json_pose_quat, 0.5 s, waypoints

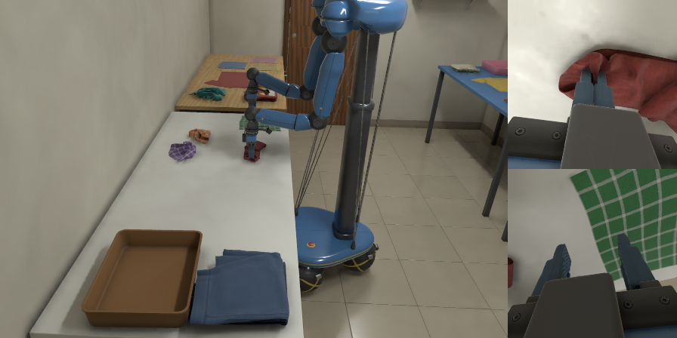R 441 -262 111, 0 0 -100, -17 -99 0, 60. L 431 151 24, 0 0 -100, 0 -100 0, 5. Base. Camera 375 2120 950, 2 -89 -45, -100 -3 2
{"right": {"position": [0.441, -0.262, 0.111], "rotation": [0.001, -0.996, 0.084, 0.000], "gripper": 0.060}, "left": {"position": [0.431, 0.151, 0.024], "rotation": [0.000, 1.000, -0.001, 0.002], "gripper": 0.005}, "base": [0.000, 0.000, 0.000]}

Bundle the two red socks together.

{"left": {"position": [0.429, 0.110, 0.067], "rotation": [-0.026, 0.999, -0.048, 0.006], "gripper": 0.004}}
